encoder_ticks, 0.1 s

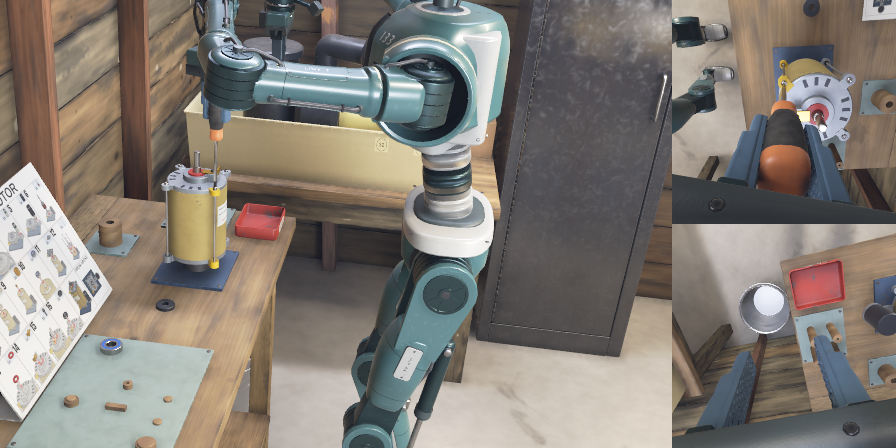R joints 119 69 -105 119 104 -96 48, 374 -305 384, -1 -1 -100, -1 100 -1, 50. L joints 95 24 -82 99 96 -99 -30, 432 52 371, 1 0 -100, 96 -27 1, 29. Torso joints 487. Base. Camera 67 1611 921, 7 -90 -43, -99 -11 7
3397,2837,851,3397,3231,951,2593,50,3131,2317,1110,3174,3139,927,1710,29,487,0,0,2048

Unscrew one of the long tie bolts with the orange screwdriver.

3401,2834,854,3392,3236,945,2592,50,3151,2319,1089,3173,3154,942,2051,1,483,0,0,2048
